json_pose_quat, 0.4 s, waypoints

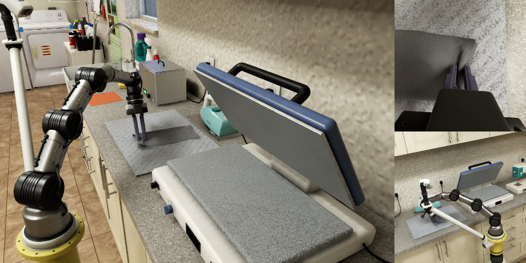R 378 337 934, -4 -42 -91, -99 10 0, 13. Camera 59 -778 1509, 41 80 -43, 89 -46 0
{"arm": {"position": [0.378, 0.337, 0.934], "rotation": [0.159, 0.655, -0.724, 0.144], "gripper": 0.013}}

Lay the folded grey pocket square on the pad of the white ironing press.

{"arm": {"position": [0.382, 0.336, 0.931], "rotation": [0.161, 0.656, -0.723, 0.147], "gripper": 0.003}}
